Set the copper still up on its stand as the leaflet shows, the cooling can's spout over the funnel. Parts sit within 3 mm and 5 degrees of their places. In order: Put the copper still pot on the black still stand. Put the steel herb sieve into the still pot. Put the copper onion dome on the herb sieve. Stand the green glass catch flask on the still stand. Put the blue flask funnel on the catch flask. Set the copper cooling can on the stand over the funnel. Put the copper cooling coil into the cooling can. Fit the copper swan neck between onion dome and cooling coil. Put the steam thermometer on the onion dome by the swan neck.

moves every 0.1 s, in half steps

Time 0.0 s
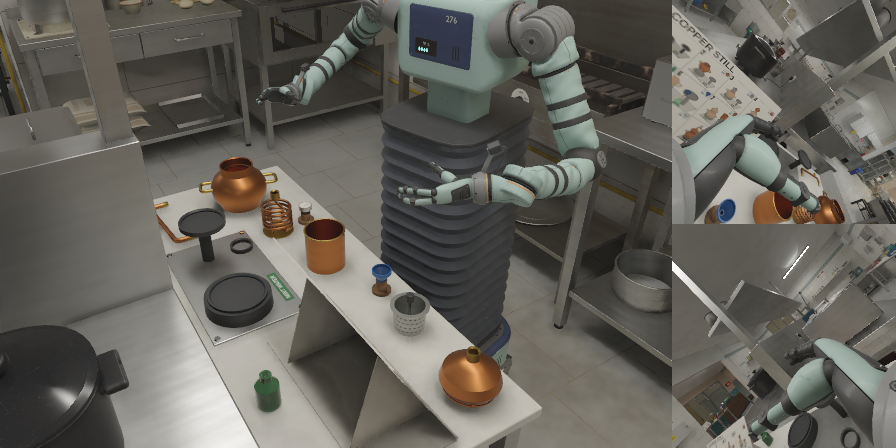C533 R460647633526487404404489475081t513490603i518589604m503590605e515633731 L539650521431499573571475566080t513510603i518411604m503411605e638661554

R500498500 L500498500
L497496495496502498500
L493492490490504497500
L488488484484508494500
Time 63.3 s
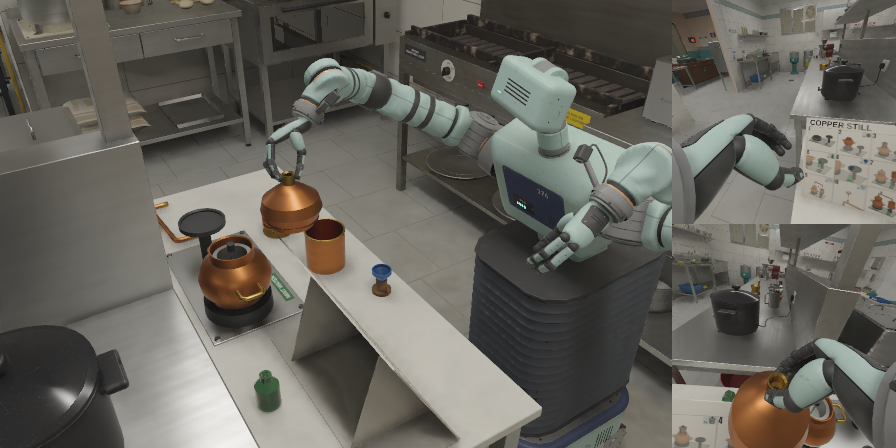C533 R472636504507582443401500489020t513521604i518554605m503554605e521628596 L575640437442576528543500590027t512480604i517441605m503440605e678641436

R413496554501530502500
R414504551500528500500
R418518550500528500500
R421536548500526503500
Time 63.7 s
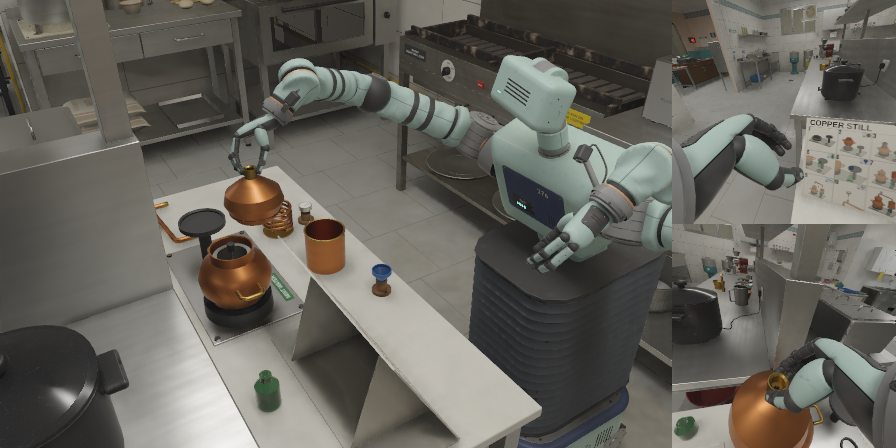C533 R454638514496582443400501508020t512522604i518553605m503554605e521630594 L575640437442576528543500590027t512480604i517441605m503440605e678641436

R429552542500524503500
R442562536501520502500
R455560529501516502500
R466554524501512502500
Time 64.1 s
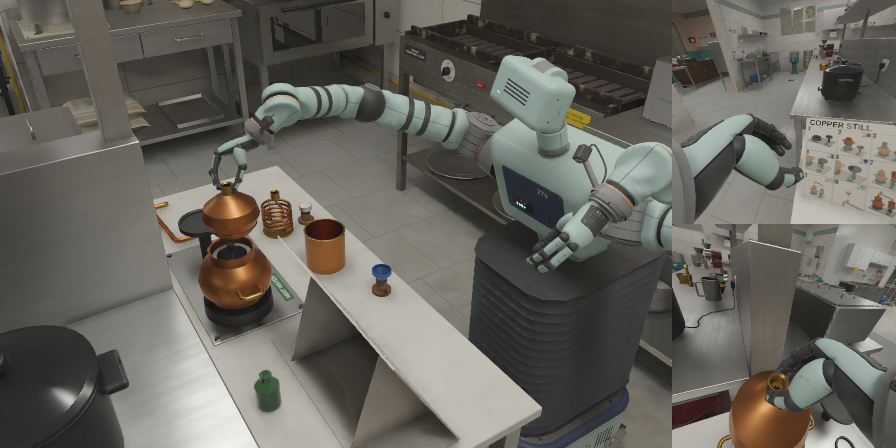C533 R439652522487582444403500524020t512522604i518553605m503554605e518636594 L575640438442576528543500590027t512480604i517441605m503440605e678641436

R478544518500508500500
R490534510498506501500
R499522506
R502508503
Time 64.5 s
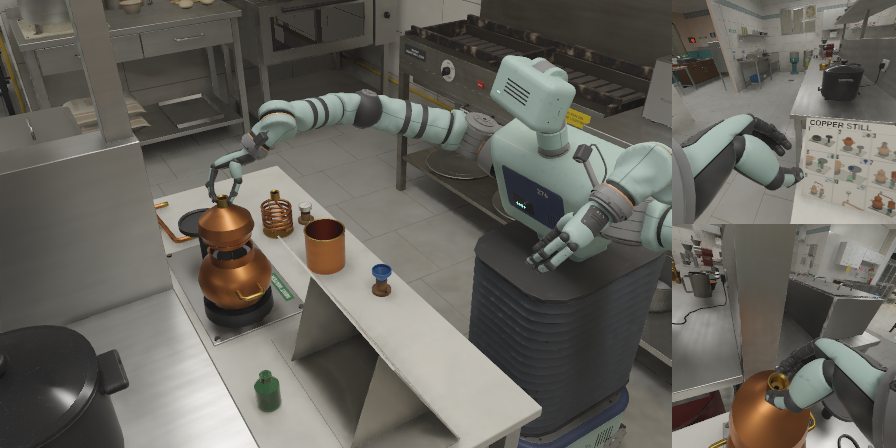C533 R436660524484582445404500527020t512522604i518553605m503554605e516640596 L575640438442576528543500590027t512480604i517441605m503440605e678641436

hold
hold
R503496505
hold
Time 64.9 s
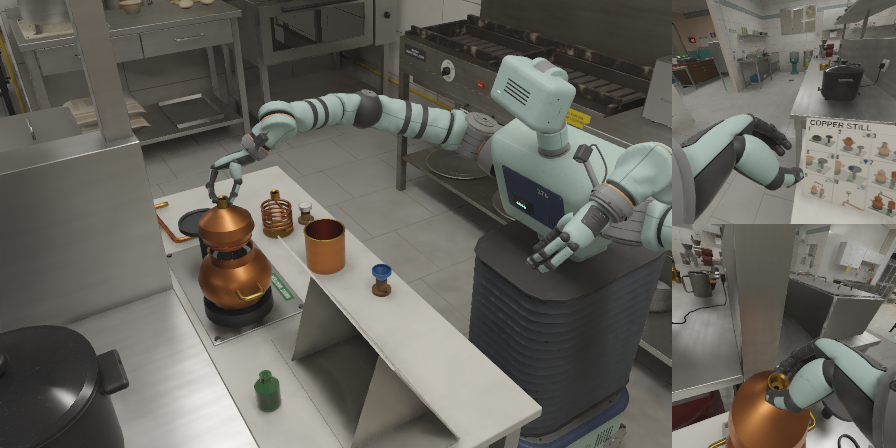C533 R436660524484582445404500527020t512522604i518553605m503554605e516640596 L575640437442576528543500590027t512480604i517441605m503440605e678641436

hold
R504496502502500499500
R505498504
R505498504503500500500
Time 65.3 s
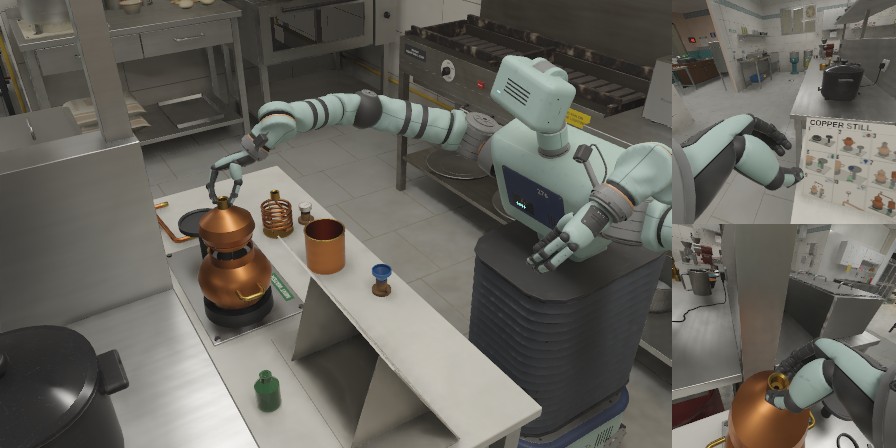C533 R436661524485582446404500527020t512522604i518553605m503554605e516640596 L575640437442576528543500590027t512480604i517441605m503440605e678641436

R503498505503500500500
R503498505503500500500
R505500504
R505502504
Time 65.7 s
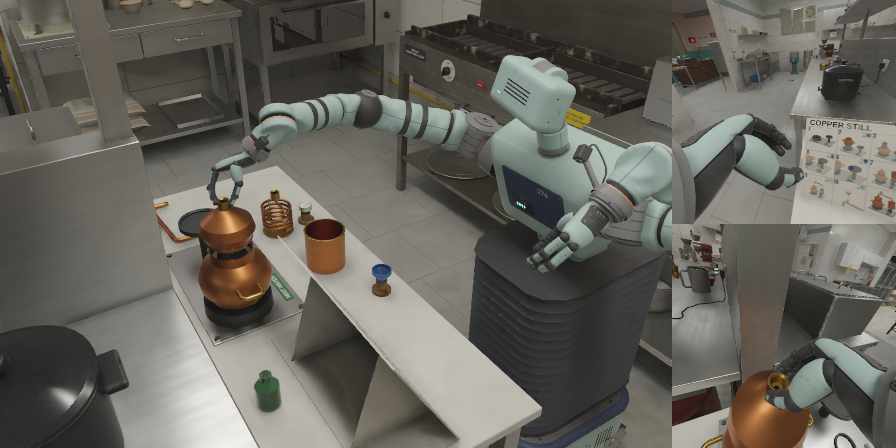C533 R436662524485583447404499527020t512522604i518553605m503554605e516640596 L575640438442576528543500590027t512480604i517441605m503440605e678641436

R502504503
R502506503
R504506502
R505506504
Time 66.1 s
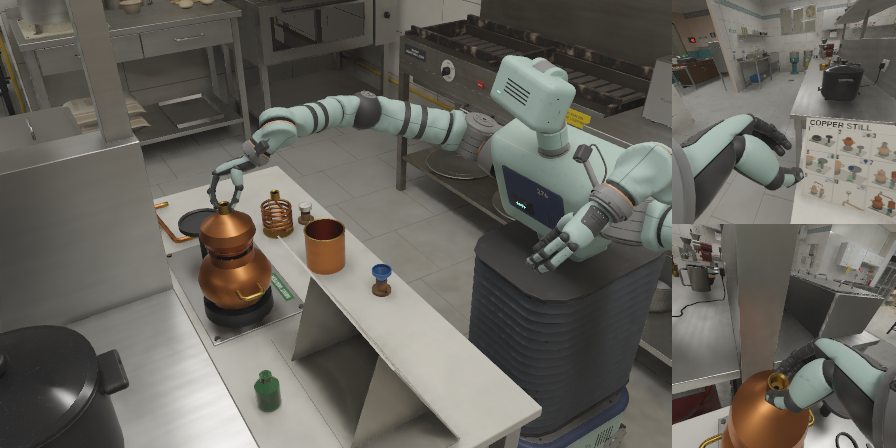C533 R436664524485583447404499527020t512522604i518553605m503554605e516641596 L575640438442576528543500590027t512480604i517441605m503440605e678641436

R505506504
R502506503
R504506502
R504506502
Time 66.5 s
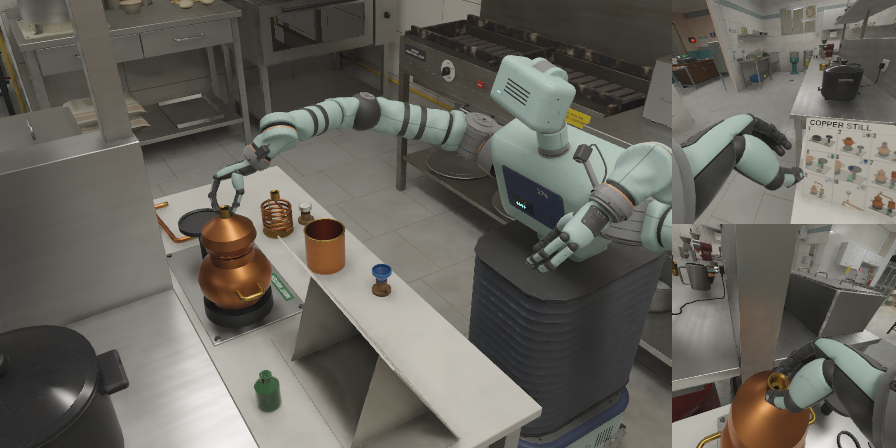C533 R436667524484583447404499527020t512522604i518553605m503554605e515642597 L575640438442576528543500590027t512480604i517441605m503440605e678641436

R502506503
R502504503
R504504502
hold
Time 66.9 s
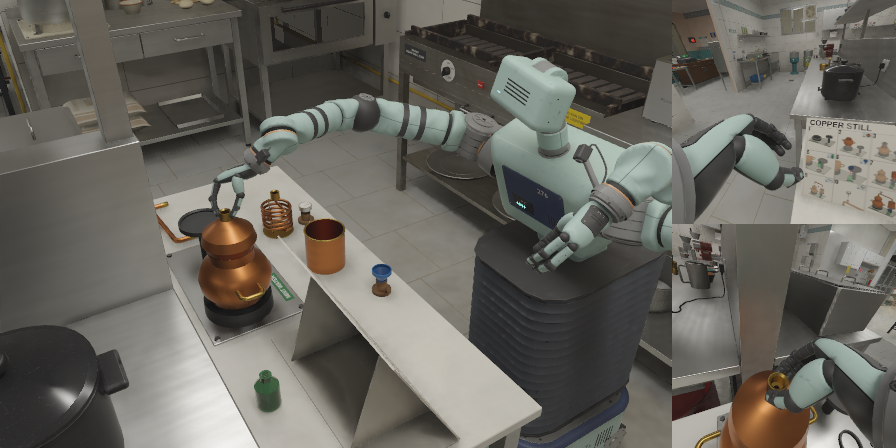C533 R436669524484583447404499527020t512522604i518553605m503554605e515643598 L575640438442576528543500590027t512480604i517441605m503440605e678641436

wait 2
R502500503t501511497i500493498m500497499
Rt500503500i500498500m500499500
Rt500499500i500501500m500501500
Rt500498500i500501500m500501500
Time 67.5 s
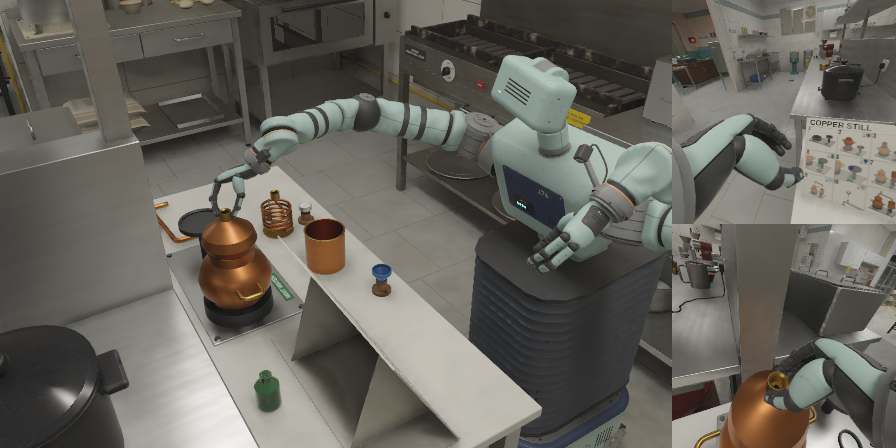C533 R437669524484583447404499527022t513520605i518555606m503555605e515644598 L576640438442576528543500590027t512480604i517441605m503440605e678641436

Rt500498500i500502500m500502500
Rt500498500i500502500m500503500
Rt500494500i500508500m500507500
Rt500490500i500513500m500512500
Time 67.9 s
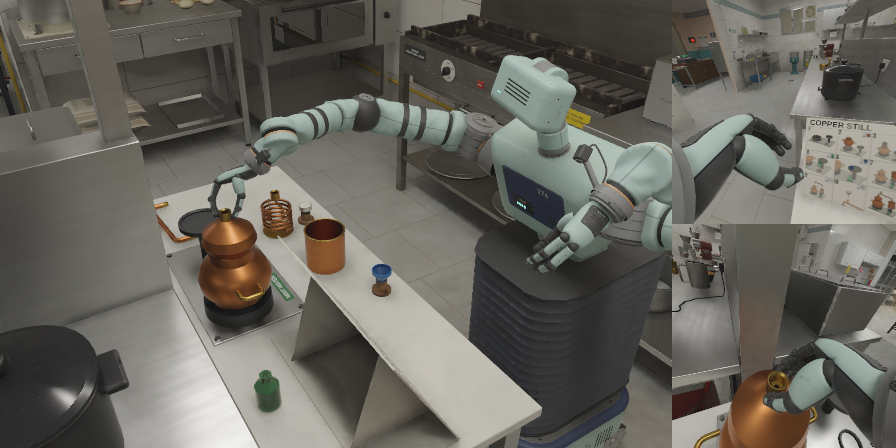C533 R436669524484583447404499527031t513516605i518560606m503560605e515644598 L575640438442576528543500590027t512480604i517441605m503440605e678641436

Rt500492500
R503496500
Ri500502499
hold
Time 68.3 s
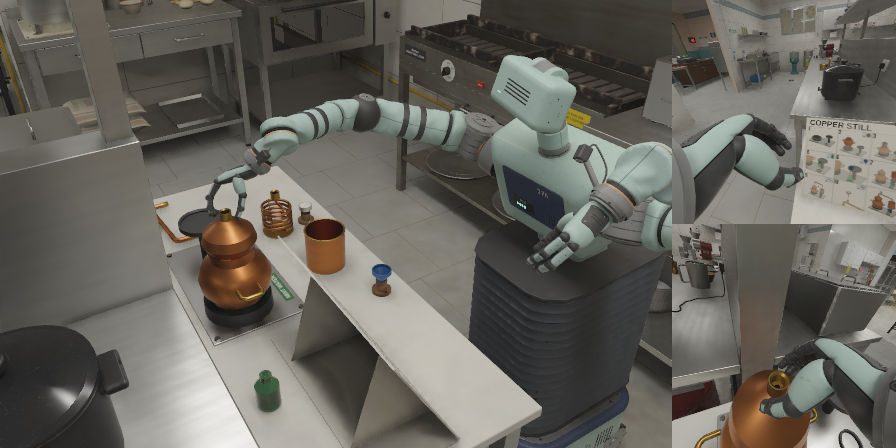C533 R437669524484583447404499527046t513510605i518569606m503568605e515644598 L575640438442576528543500590027t512480604i517441605m503440605e678641436

R502494503
R503480508
R506464513
R510448518
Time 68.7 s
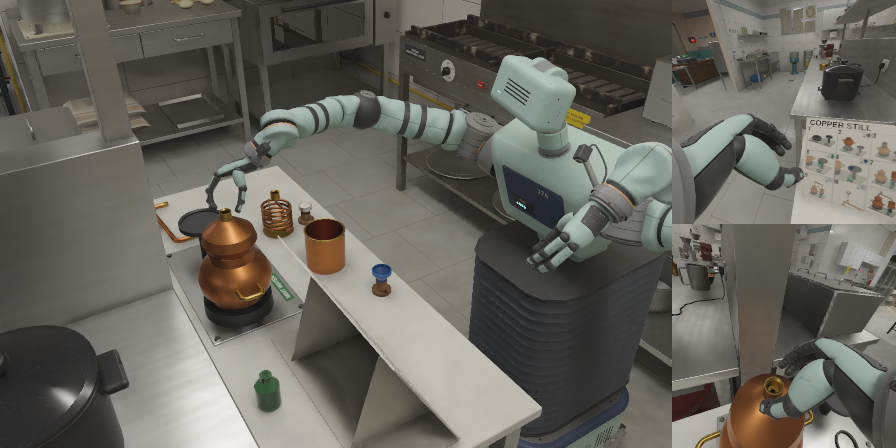C533 R437664525485583447404500527046t513510605i518569605m503568605e515642598 L575640438442576528543500590027t512480604i517441605m503440605e678641436

R519440523500498500500
R543446531497490500500
R570456534496482498500
R585466538494480499500
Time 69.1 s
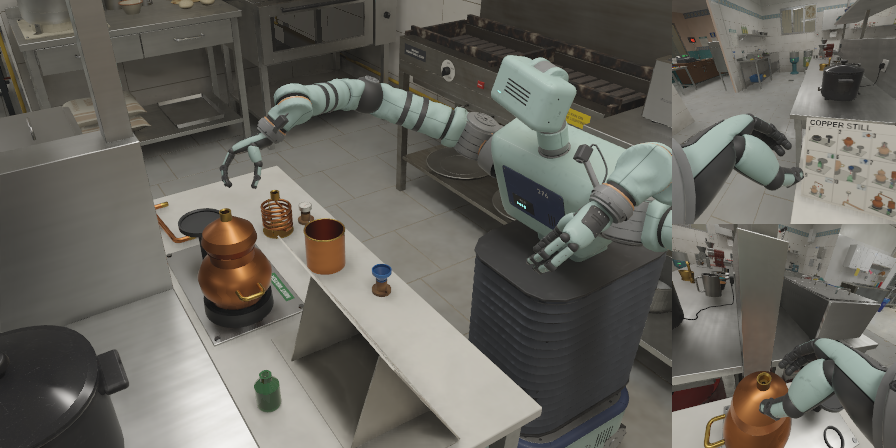C533 R446654531488583445402500521046t513510605i518569605m503568605e518636609 L576640437442576528543500590027t512480604i517441605m503440605e678641436

R592472538494478499500
R595476538495476496500
R595478538495474496500
R596478535496474498500
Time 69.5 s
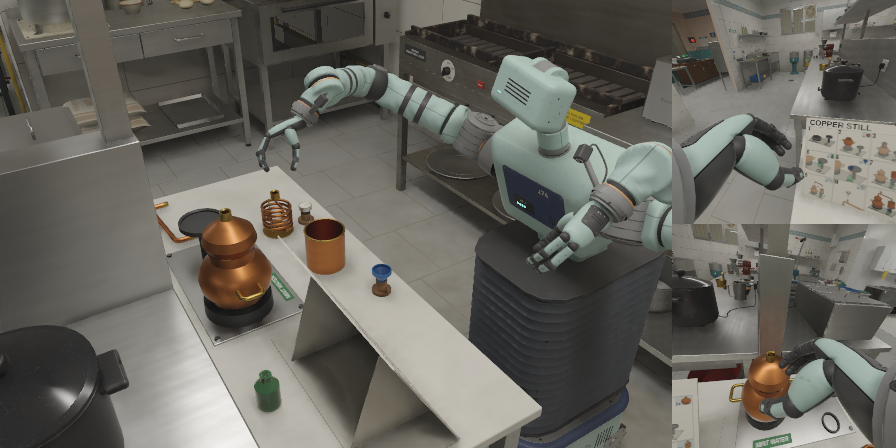C533 R469649539499580440400500502046t513510605i518569605m503568605e523636629 L575640438442576528543500590027t512480604i517441605m503440605e678641436

R596476535495476496500
R594476537493476497500
R594478537493476497500
R593476535496476498500
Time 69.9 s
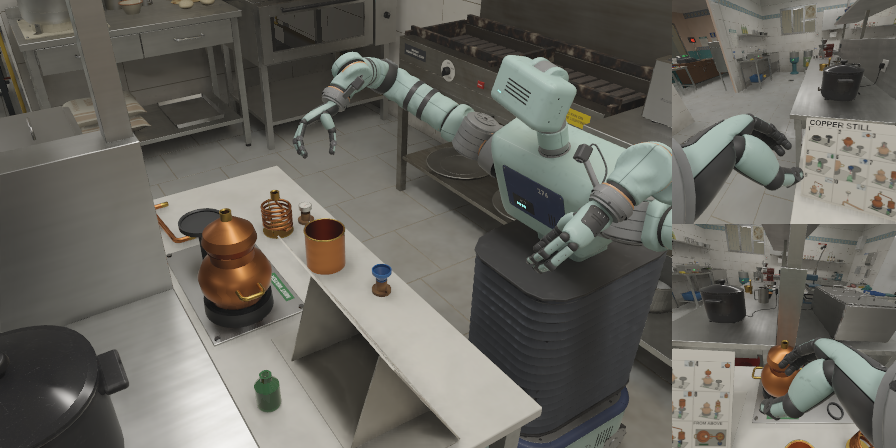C533 R490644547510577437401500485046t513510605i518569605m503568605e531637643 L575640438442576528543500590027t512480604i517441605m503440605e677641436

R591476532496476498500
R582480530496478498500
R570482527496480498500
R555484520498484497500
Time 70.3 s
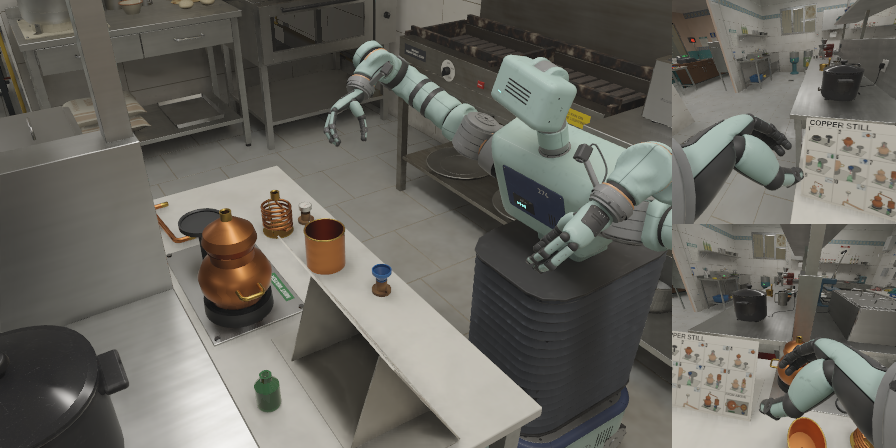C533 R505640552518575437404499472046t513510605i518569605m503568605e539638653 L576640438442576528543500590027t512480604i517441605m503440605e677641436

R539488514498490497500
R520494508499494498500
hold
R503498500
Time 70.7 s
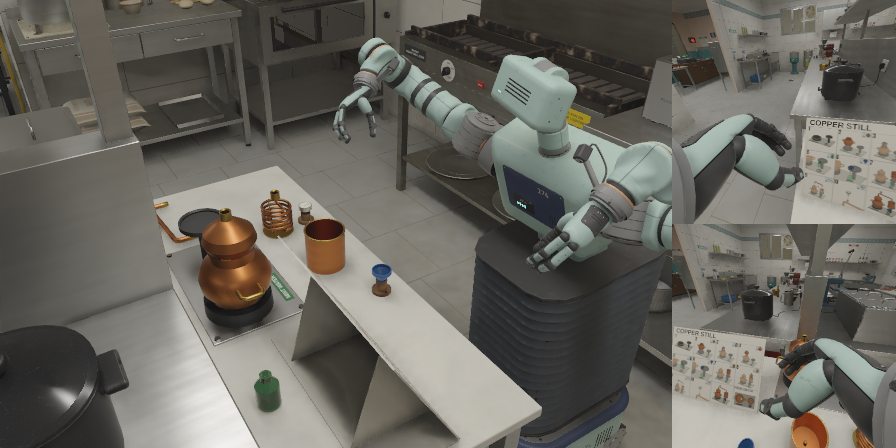C533 R511639554522574437406500467046t513510605i518569605m503568605e542638655 L575640438442576528543500590027t512480604i517441605m503440605e677641436

hold
hold
hold
R503496500
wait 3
B500502499
